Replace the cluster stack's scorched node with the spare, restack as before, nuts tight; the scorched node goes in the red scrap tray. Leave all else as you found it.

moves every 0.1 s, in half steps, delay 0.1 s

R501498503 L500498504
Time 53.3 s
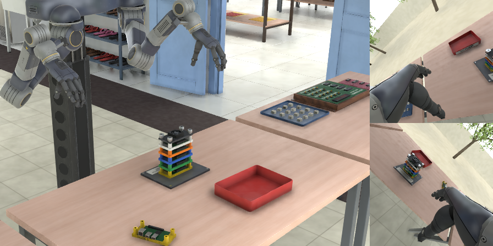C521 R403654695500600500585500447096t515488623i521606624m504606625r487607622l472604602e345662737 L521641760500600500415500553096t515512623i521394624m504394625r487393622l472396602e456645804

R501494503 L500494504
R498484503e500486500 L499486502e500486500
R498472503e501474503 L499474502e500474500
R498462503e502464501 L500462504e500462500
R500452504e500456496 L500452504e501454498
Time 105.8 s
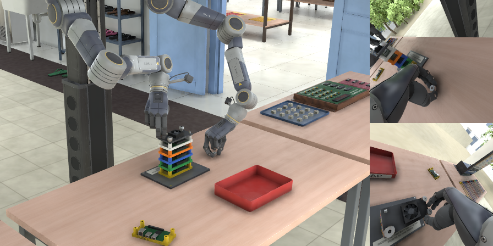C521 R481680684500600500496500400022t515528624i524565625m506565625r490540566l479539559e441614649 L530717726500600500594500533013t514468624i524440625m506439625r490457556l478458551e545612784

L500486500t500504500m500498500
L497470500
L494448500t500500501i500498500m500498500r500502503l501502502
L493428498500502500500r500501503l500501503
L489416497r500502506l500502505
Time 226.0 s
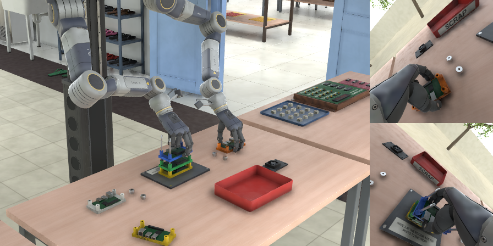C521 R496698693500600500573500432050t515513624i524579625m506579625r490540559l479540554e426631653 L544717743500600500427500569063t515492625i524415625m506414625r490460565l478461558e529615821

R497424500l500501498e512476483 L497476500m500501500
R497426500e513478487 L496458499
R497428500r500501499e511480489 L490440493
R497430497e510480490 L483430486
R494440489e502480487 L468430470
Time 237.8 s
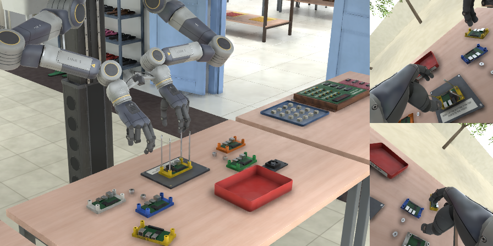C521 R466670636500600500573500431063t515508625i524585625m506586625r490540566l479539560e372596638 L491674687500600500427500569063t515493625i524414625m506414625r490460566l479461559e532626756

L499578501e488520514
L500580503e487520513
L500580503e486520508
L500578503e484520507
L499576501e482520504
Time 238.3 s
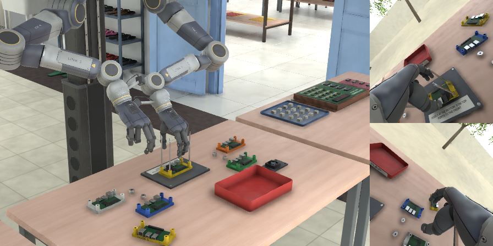C521 R466670636500600500573500431063t515508625i524585625m506586625r490540566l479539560e372596638 L490698687500600500427500569063t515493625i524414625m506414625r490460566l479461559e528632759

L500570503e482518501
L500560503e484516501
L500544503e487512501
L500526503
L500510503
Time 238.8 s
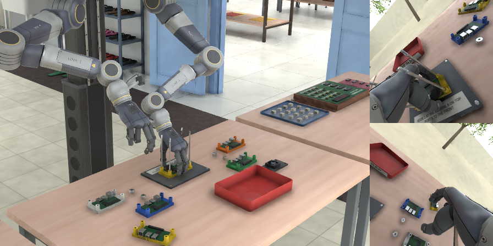C521 R466670636500600500573500431063t515508625i524585625m506586625r490540566l479539560e372596638 L490713687500600500427500569063t515493625i524414625m506414625r490460566l479461559e523636759

hold
hold
Lt500496500i500505500m500505500
hold
Lt500496500i500505500m500505500
Lt500496500i500505500m500505500
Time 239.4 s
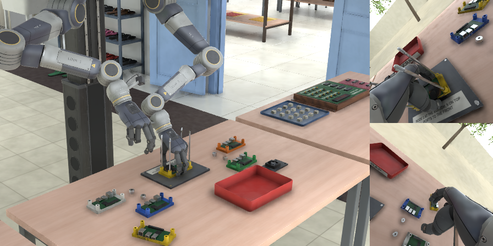C521 R466670636500600500573500431063t515508625i524585625m506586625r490540566l479539560e372596638 L490715687500600500427500569058t515491625i524418625m506417625r490460566l479461559e522637759

Lt499496500i500505500m500505500
Lt499500500i499500500m500500501
Lt500491499i499503499m500503499r500500499
Lt501481497i499508499m500507498r500500497l500500498
Lt502473495i499513498m500512497
Lr500500497l501500497
L500492500t502474495i499515498m499514497r500500497
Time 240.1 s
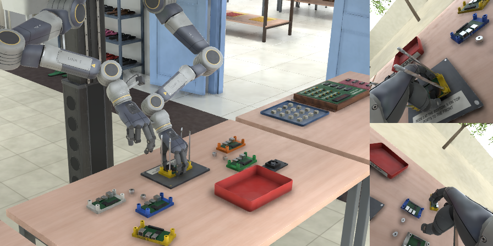C521 R466670636500600500573500431063t515508625i524585625m506586625r490540566l479539560e372596638 L490715687500600500427500569051t515487624i523421625m507421625r490460564l479461558e522637759

L500474500r500500497l501499497
L500454503r500500497
L500436503e521482499
L500426503t501473495r500499497l500500498e523478495
L500424503e521478496
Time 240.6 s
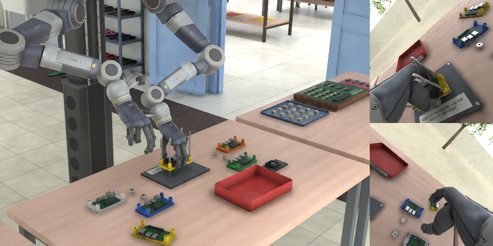C521 R466670636500600500573500431063t515508625i524585625m506586625r490540566l479539560e372597638 L490706687500600500427500569050t515487624i524422625m506421625r491460559l479460554e525635759

L500424503e517480495
L500424503r499499499l500499499e516480493
L499426501e514480492
L499426501e513480490
L501428504r500499499l500499499e513482490
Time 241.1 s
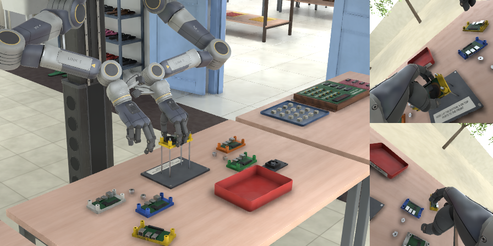C521 R466670636500600500573500431063t515508625i524585625m506586625r490540566l479539560e372596638 L491687687500600500427500569050t515487624i524422625m506422625r490459557l479460552e530629758

L504432507e513482493
L513444510e517482503
L529464519e524482524
L550480532e532482553
L572492545e537478581
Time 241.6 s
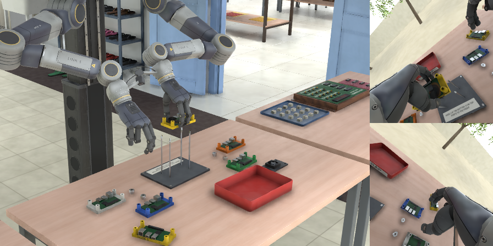C521 R466670636500600500573500431063t515508625i524585625m506586625r490540566l479539560e372596638 L493670688500600500427500569050t515487624i524422625m506422625r490458556l478458551e534624758

L586498554e537472601
L590500558e531466609
L590500558e521462611
L590500555e513458608
L590500555e504454602
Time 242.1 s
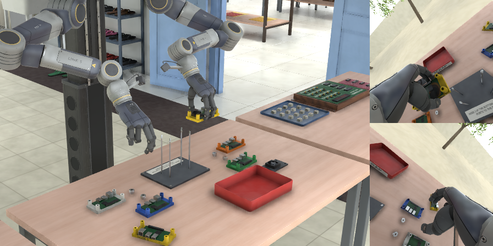C521 R467670636500600500573500431063t515508625i524585625m506586625r490540566l479539560e372596638 L516669702500600500427500569050t515487624i524422625m506422625r490458556l478458551e542616785

L590502555e496454596
L584502552e490458582
L572502545e489464563
L556502535e491470545
L538500525e494478528
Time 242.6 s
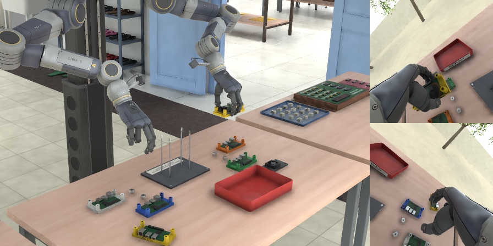C521 R466670636500600500573500431063t515508625i524585625m506586625r490540566l479539560e372597638 L538669715500600500427500569050t515487624i524422625m506422625r490458556l478458551e541604810

L524500516
L510500507
hold
hold
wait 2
L496498501
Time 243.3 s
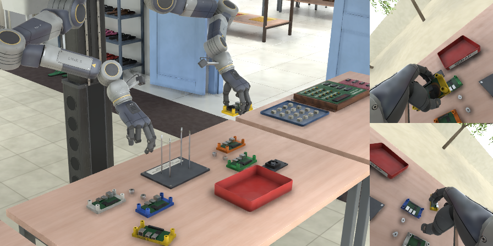C521 R467670636500600500573500431063t515508625i524585625m506586625r490540566l479539560e372597638 L546670719500600500427500569050t515487624i524422625m506422625r490458556l478458551e540601814

hold
hold
hold
B506499501
B517497502
B526496502
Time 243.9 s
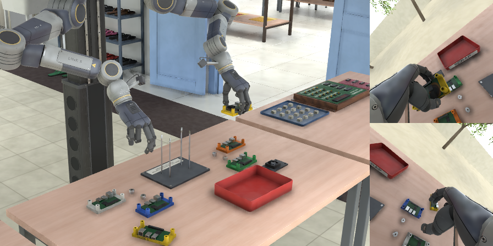C521 R467670636500600500573500431063t515508625i524585625m506586625r490540566l479539560e373597637 L546670719500600500427500569050t515487624i524422625m506422625r490458556l478458551e540601814

B526496502
B517498502
hold
L488492514
hold
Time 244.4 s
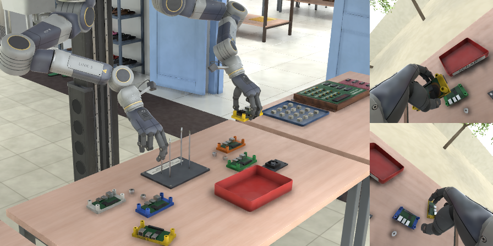C521 R476671626500600501573501432063t515508625i524585625m506586625r490540566l479539560e380596628 L554671710499600501427499568050t515487624i524422625m506422625r490458556l478458551e546601806

hold
hold
hold
hold
hold
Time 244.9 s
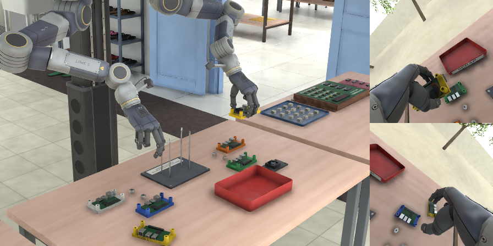C521 R474670628500600500573500432063t515508625i524585625m506586625r490540566l479539560e380597629 L552670712500600500427500568050t515487624i524422625m506422625r490458556l478458551e546602807

hold
R496498504500502500500 L496498501
R500510489500512500500 L499506484
R508526470500524500500 L501516466
R511542454500538500500 L504528444
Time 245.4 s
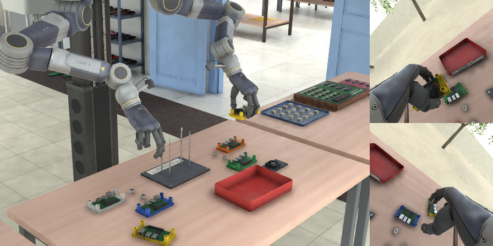C521 R474671627500600500570500429063t515508625i524585625m506586625r490540566l479539560e381598629 L552670711500600500427500568050t515487624i524422625m506422625r490458556l478458551e546602805

R513552441500552500500e545560504 L503536428
R514558434500560500500e558562506 L502540421
R513562432499562499500e566562509 L503540417
R513564432499564499500e573556510 L502540415
R514562431497564500500e582548510 L502540415499502499500
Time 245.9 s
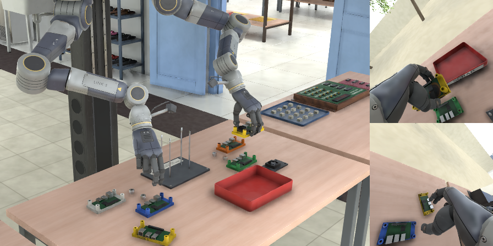C521 R478685611500600501529500404063t515508625i524585625m506586625r490540566l479539560e393614630 L554681691500600501427499568050t515487624i524422625m506422625r490458556l478458551e550611785

R514560431499562501500e590540513 L503542414
R514558434500558500500e593530516 L503542414
R511550445499552499500e587518516 L503540417
R509540455499542499500 L503538419
R506528469499530499500 L503532431
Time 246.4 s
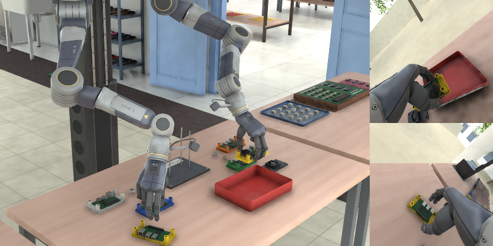C521 R482702593500600500474500404063t515508625i524585625m506586625r490540566l479539560e416623634 L555693667500600501427499569050t515487624i524422625m506422625r490458556l478458551e547617760

R503516480497520500500 L503524445
R500506492 L501516463
R500500500500502500500 L500510477e488498467
L500502489e495496480
R499496501 L500498497e497498491
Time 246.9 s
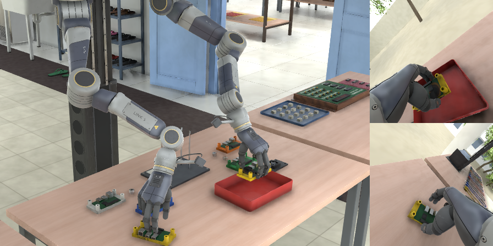C521 R483707587500600500458500409063t515508625i524585625m506586625r490540566l479539560e425624636 L555700653500600501427500569050t515487624i524422625m506422625r490458556l478458551e541619745

Le499500499
hold
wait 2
L500498503
L501498504
hold
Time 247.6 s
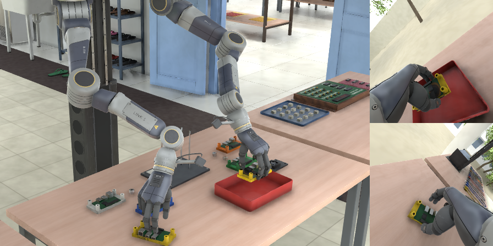C521 R483707587500600500458500409063t515508625i524585625m506586625r490540566l479539560e425624636 L555700652500600500427500569050t515487624i524422625m506422625r490458556l478458551e541619744

hold
hold
R500512503 L493516501
R499526501 L487538501
R499534501 L489554503
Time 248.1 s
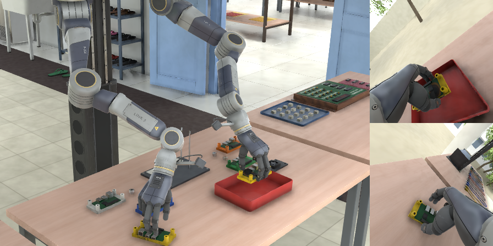C521 R483709587500600500458500409063t515508625i524585625m506586625r490540566l479539560e426625637 L555703652500600500427500569050t515487624i524422625m506422625r490458556l478458551e541620744

R499534501 L494558503e472520480
R500530503 L497550503e475514480
R500520503 L499534501
R499508501 L499514501
R497500503
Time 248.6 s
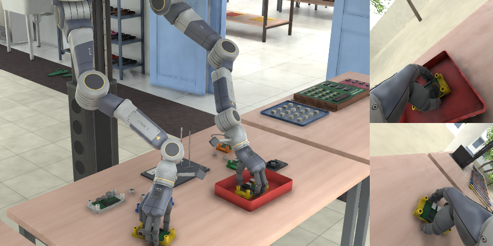C521 R483717587500600500458500409063t515507625i524585625m506585625r490540566l479539560e431627640 L554716652500600500427500569050t515487624i524422625m506422625r490458556l478458551e535625740

Rt500501500
Rm500500501
Rt500504500i500495500m500496501 Lt502479497i499510499m500510497r500499500
Rm500495500 Lt501493500i500503500m500504500
R498500504500500500500t500504500i500495500m500495500 Lt500501500i500499500m500499500r500501500
Rt500504500i500495500m500495500 Lt500502500i500498500m500498500r500501500
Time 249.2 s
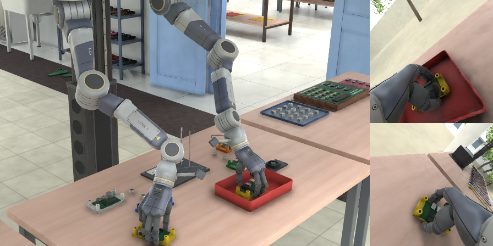C521 R483717587500600500458500409057t515510625i524581625m506584625r490540566l479539560e431627641 L554716652500600500427500569051t515488625i524421625m506421625r490457556l478458551e534625740

Rt500504500i500499500m500495500 Lt500502500i500497500m500497500
Rt500499500m500495500 L500496503t500503500i500496500m500496500
Rt500504500i499497500m500498500 L500490503t500503500i500495500m500495500r500500503l500501504
Rt501515499i499492500m500494499r500500498l500501498 L498474504r500501503l500501503
Rt501525496i499488499m500490498r500500497l500500497 L497454503r500501507l501502506
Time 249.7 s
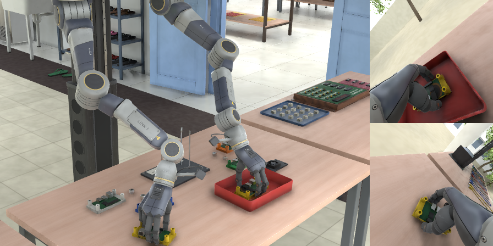C521 R483717587500600500458500409054t515510625i524579625m506579625r490540566l479539560e431627641 L554715652500600500427500569061t515492625i524416625m506416625r490458557l478459552e535625740

Rt502527495i499487498m500488497r500500497l501500497 L499428501t500499500e531470518
Rt502528494i499485497m499486496r500500497l501500497 L499410501t500499500l500500503e535462516
Rr500500497 L500412503r500500502l500500502e531462518
R499498501m499486497r500500497l500500498 L500424503r500500502e524468513
R497482503r500500497l500500498 L499444501e515476505
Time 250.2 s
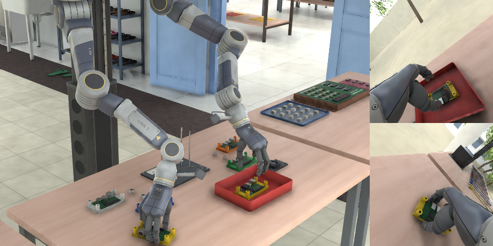C521 R483717587500600500458500409050t515513624i524578625m506579625r490540561l479539555e431627641 L554694653501600500427501569063t515492625i524414625m506414625r490460564l478461559e543617745

R497460503 L499462501e510484502
R499434501r500501498l500501498 L499480501r500500501
R499414501e472470471
R499402501e472462468
R499398501r499501499l500501499e477464473
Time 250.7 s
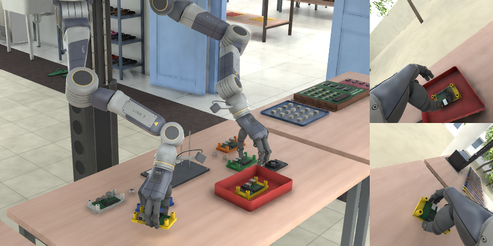C521 R483701587500600500458500409050t515513624i524578625m506578625r490541558l479540552e424623636 L554687652500600500427500569063t515492625i524414625m506414625r490460566l479461559e545613747

R500400503e481466477
R500404503e488464479
R500418503t501527495r500501499l500501499e492468483
R499432501e496476487
R499450501e499480490
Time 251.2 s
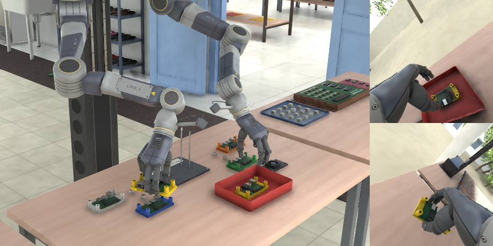C521 R483678587500600500458500409050t515513624i524578625m506578625r490542557l478541551e418614629 L554687652500600500427500569063t515492625i524414625m506414625r490460566l479461559e545613747

R498468504
R500484503
R500494503
hold
hold
L497478503
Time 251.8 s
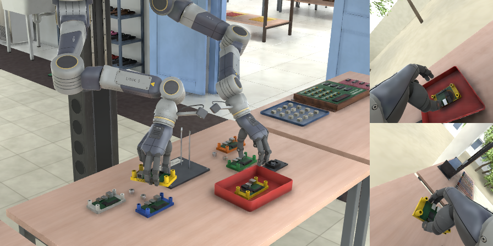C521 R483671587500600500458500409050t515513624i524578625m506578625r490543556l478542551e417611628 L554687652500600500427500569063t515492625i524414625m506414625r490460566l479461559e545613747

L497456503
L500440503
L498434504e515468505
L498444504e513470502
L500464503e507482499
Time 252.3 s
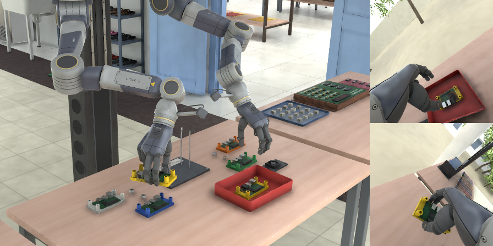C521 R483671587500600500458500409050t515513624i524578625m506578625r490543556l478542551e417611628 L554675653500600500427500569063t515492625i524414625m506414625r490460566l479461559e548609748

L499482501
hold
hold
hold
B496500500
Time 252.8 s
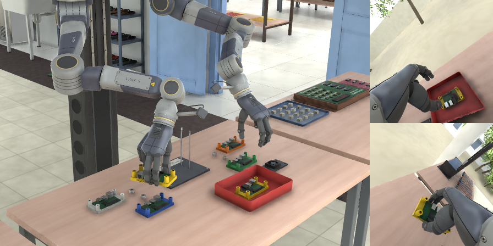C521 R483671587500600500458500409050t515513624i524578625m506578625r490543556l478542551e417611628 L554671653500600500427500569063t515492625i524414625m506414625r490460566l479461559e549606748

B485501500
B473503500
B470503500
B478502500
hold
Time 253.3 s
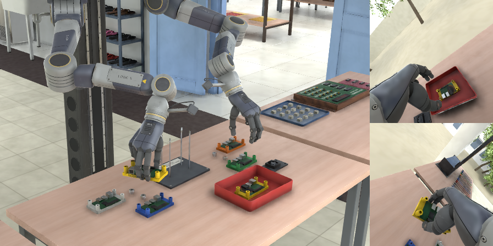C521 R477671594500600500458500409050t515513624i524578625m506578625r490543556l478542551e410611635 L548671659500600500427500569063t515492625i524414625m506414625r490460566l479461559e543606756

hold
hold
hold
hold
hold
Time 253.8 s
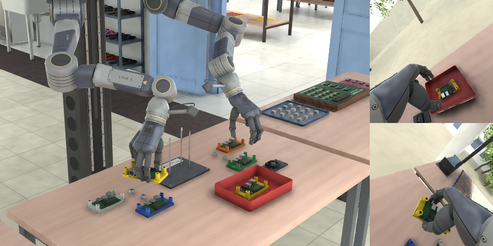C521 R477672595500600500458500409050t515513624i524578625m506578625r490543556l478542551e410611636 L548672660500600501427499569063t515492625i524414625m506414625r490460566l479461559e542606757

hold
L500498503
hold
hold
R497496514500488500500 L501510516
